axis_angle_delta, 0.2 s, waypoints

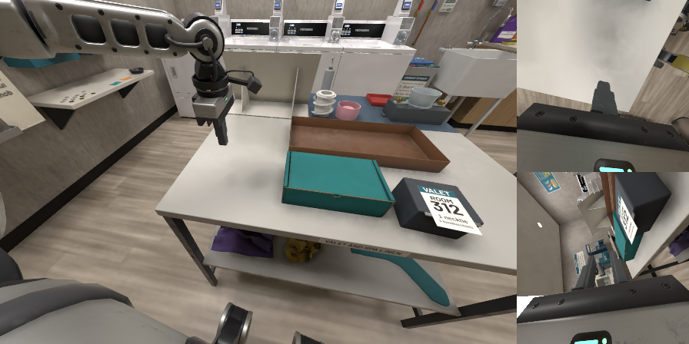R 358 -361 159, 68 73 -9, -12 -1 -99, 26. L 446 233 152, 7 1 -100, -99 -15 -7, 0. Base. Camera 118 26 397, 69 23 -69, 32 -95 0

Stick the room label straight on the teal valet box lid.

right position: 1.8 1.8 -6.7
left position: 0.0 0.0 0.0; gripper: 0.1
base: 0.0 0.0 0.0
